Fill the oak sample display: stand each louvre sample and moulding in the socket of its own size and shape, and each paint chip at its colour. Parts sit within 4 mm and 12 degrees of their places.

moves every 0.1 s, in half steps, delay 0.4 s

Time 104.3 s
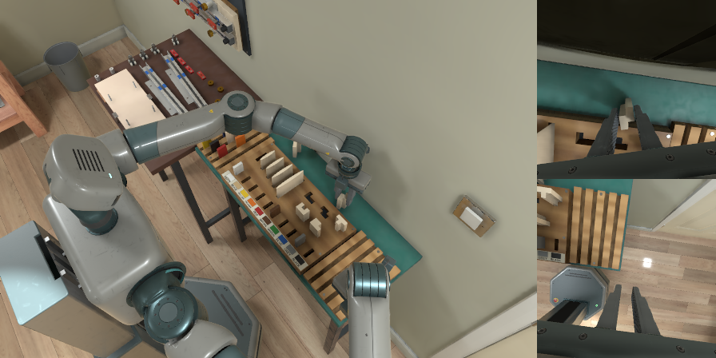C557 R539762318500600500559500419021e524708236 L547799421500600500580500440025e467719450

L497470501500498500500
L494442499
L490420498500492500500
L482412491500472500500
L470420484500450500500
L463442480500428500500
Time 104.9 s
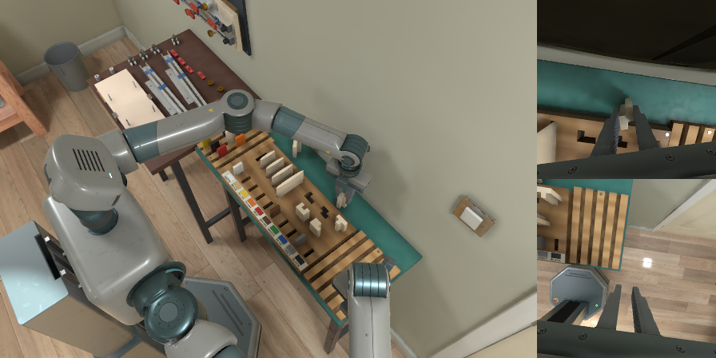C557 R539762318500600500559500419021e524708236 L547795421500600500581500441025e467716451

L461462479500414500500
L461482479497408501500
L463494480498410499500e494488513
L466500484498416499500e495488511
L469504485500424500500e497494505
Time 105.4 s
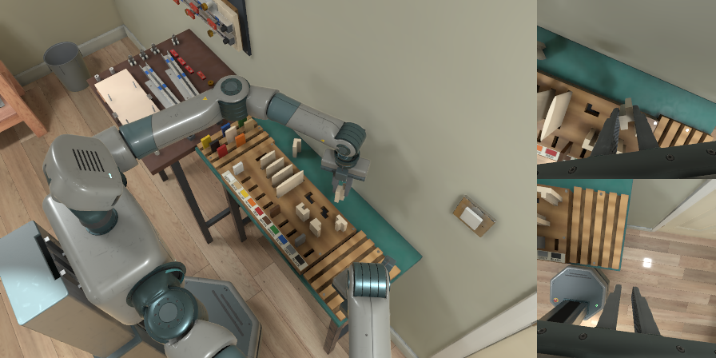C557 R539762318500600500559500419021e524708236 L542780418500600501597500475025e465707455

L472508484500434500500
L474512485500442500500
L475518488500454500500
L478522490497464501500
L482524491497476501500
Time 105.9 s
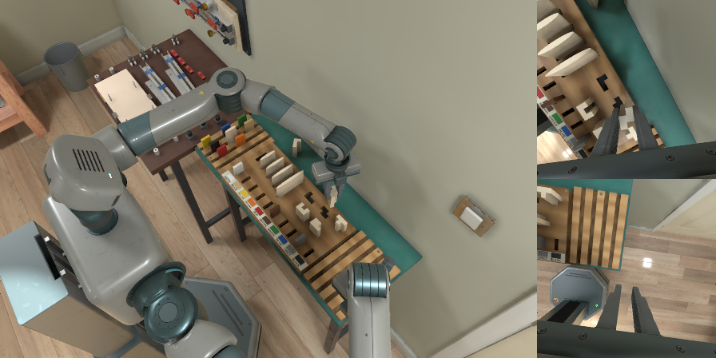C557 R539762318500600500559500419021e524709236 L535780414500600500594500535025e463705459

L487524494500484500500
L490518498
L494512499
L496506500
hold
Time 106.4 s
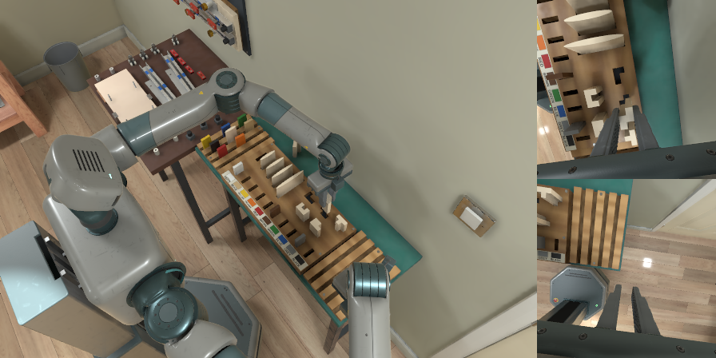C557 R539762318500600500559500419021e524709236 L532785412500600500581500558025e462707460

hold
hold
hold
L498502499
L497506501
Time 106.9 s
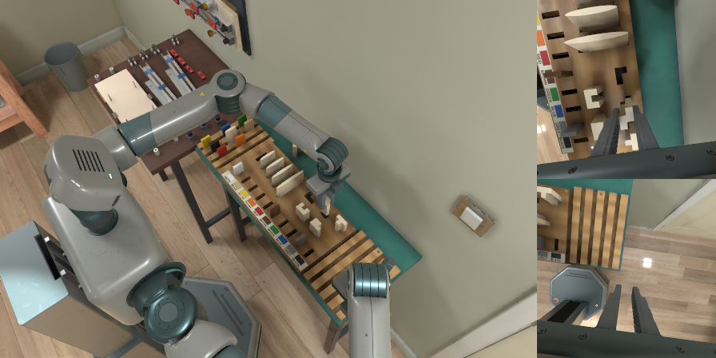C557 R539762318500600500559500419021e524709236 L531787412500600500581500559025e462708460

L496510500
L496512500498498499500
L496512500
L496512500
L497512501
L497512501
L497512501
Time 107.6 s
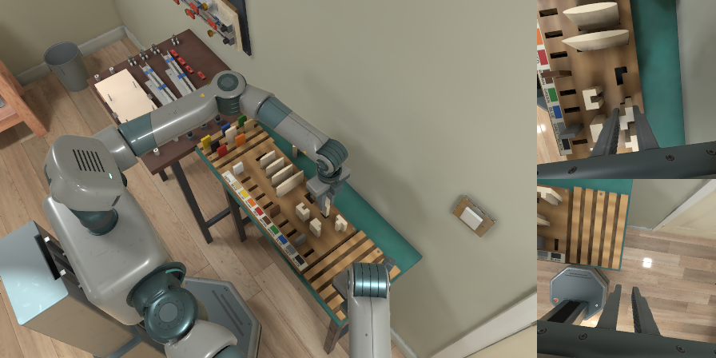C557 R539762318500600500559500419021e524709236 L531789412500600500580500560025e462709461

L497512501
L497512501
L497512501
L496512500
L496512500
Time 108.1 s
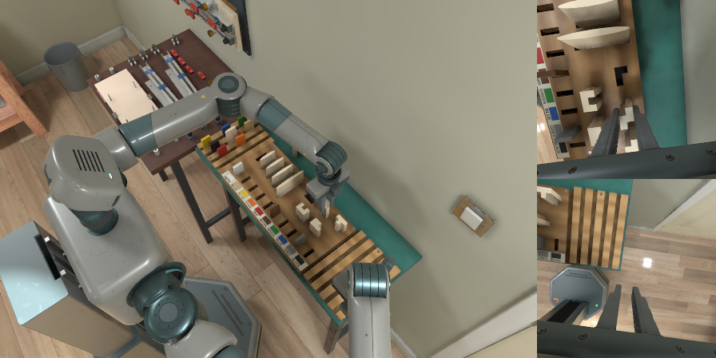C557 R539762318500600500559500419021e524709236 L531793412500600500580500560025e462711461

hold
hold
L498498499
hold
hold
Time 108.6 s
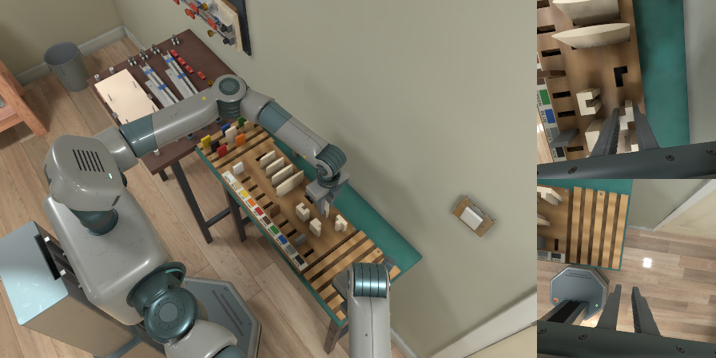C557 R539762318500600500559500419021e524709236 L531796412500600500580500560025e462713460

L497498501500500500517
hold
L497494501
L497484501
L497470501
L496446505500502500500
L490426515502504501500
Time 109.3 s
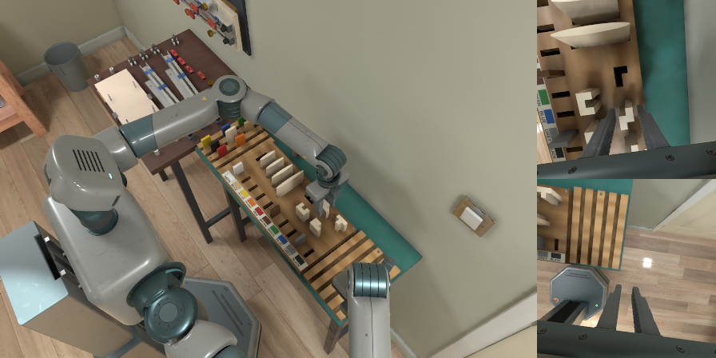C557 R539762318500600500559500419021e524709236 L531796412500600500580500560042e462713460

L483422545504510502500
L475432575507518503500
L467454602510528507500
L464474613512536508500
L463488620514542507500
